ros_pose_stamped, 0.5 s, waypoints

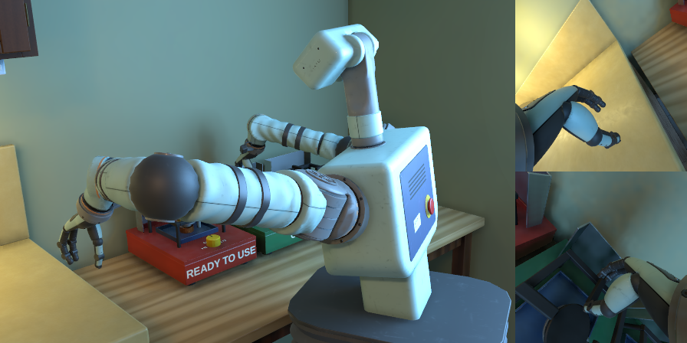R 590 -489 155, -14 4 -99, 91 -40 -14, 44, tips 12 12 105, 21 68 105, 5 68 105. L 502 331 253, 0 1 -100, -100 0 0, 50, tips 13 -8 104, 20 -71 105, 6 -71 106. Base. Camera -285 1108 724, 44 -85 -28, -89 -45 -4
right_pose: {position: {x: 0.5902, y: -0.4889, z: 0.1552}, orientation: {x: -0.835, y: -0.545, z: 0.047, w: 0.052}}
right_gripper: {position: 0.0436}
right_thumb: {thumb_x: 0.0125, thumb_y: 0.0115, thumb_z: 0.1046}
right_index: {index_x: 0.0205, index_y: 0.0677, index_z: 0.1052}
right_middle: {middle_x: 0.0050, middle_y: 0.0679, middle_z: 0.1051}
left_pose: {position: {x: 0.5016, y: 0.3307, z: 0.2526}, orientation: {x: -0.707, y: 0.707, z: 0.002, w: 0.002}}
left_gripper: {position: 0.0502}
left_thumb: {thumb_x: 0.0130, thumb_y: -0.0082, thumb_z: 0.1045}
left_index: {index_x: 0.0199, index_y: -0.0707, index_z: 0.1054}
left_middle: {middle_x: 0.0056, middle_y: -0.0713, middle_z: 0.1055}
base: {forward: 0.0000, left: 0.0000, turn_left: 0.000}

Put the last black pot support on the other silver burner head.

right_pose: {position: {x: 0.5898, y: -0.4898, z: 0.1605}, orientation: {x: -0.837, y: -0.542, z: 0.049, w: 0.052}}
right_gripper: {position: 0.0483}
right_thumb: {thumb_x: 0.0122, thumb_y: 0.0085, thumb_z: 0.1046}
right_index: {index_x: 0.0204, index_y: 0.0705, index_z: 0.1052}
right_middle: {middle_x: 0.0055, middle_y: 0.0703, middle_z: 0.1051}
left_pose: {position: {x: 0.5016, y: 0.3306, z: 0.2529}, orientation: {x: -0.707, y: 0.707, z: 0.002, w: 0.002}}
left_gripper: {position: 0.0501}
left_thumb: {thumb_x: 0.0130, thumb_y: -0.0083, thumb_z: 0.1045}
left_index: {index_x: 0.0199, index_y: -0.0708, index_z: 0.1054}
left_middle: {middle_x: 0.0056, middle_y: -0.0711, middle_z: 0.1055}
base: {forward: 0.0001, left: 0.0001, turn_left: 0.000}
